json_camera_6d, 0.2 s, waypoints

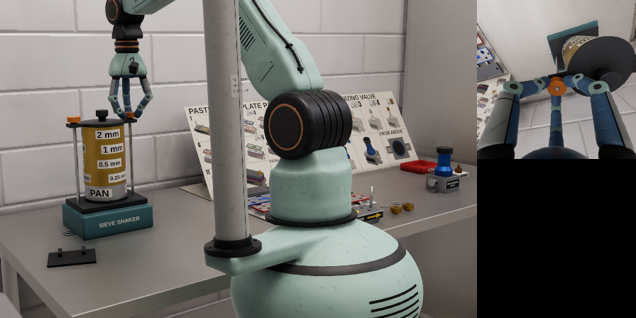R -274 -116 1470, 1 98 19, -98 -2 17, 22, tips 0 -19 145, 18 10 145, -16 8 145. Base. Camera 460, 0 -98 -20
{"arm": {"position": [-0.274, -0.116, 1.470], "rotation": [-0.176, 0.187, -0.967, -0.984, -0.023, 0.175], "gripper": 0.022, "thumb": [0.000, -0.019, 0.145], "index": [0.018, 0.010, 0.145], "middle": [-0.016, 0.008, 0.145]}, "base": [0.000, 0.000, 0.000]}

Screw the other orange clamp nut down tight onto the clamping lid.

{"arm": {"position": [-0.275, -0.117, 1.468], "rotation": [-0.602, 0.157, -0.783, -0.798, -0.104, 0.593], "gripper": 0.019, "thumb": [0.000, 0.010, 0.127], "index": [-0.019, -0.010, 0.115], "middle": [0.019, -0.011, 0.116]}, "base": [0.000, 0.000, 0.000]}
